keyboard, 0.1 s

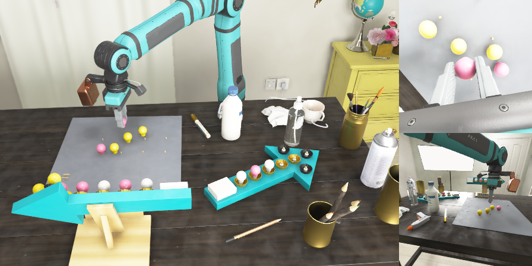R -256 734 1046, 0 100 0, -15 0 -99, 27. Camera 834, 0 60 80, 100 0 0

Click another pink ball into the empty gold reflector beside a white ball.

> d23 r1 s7 x6
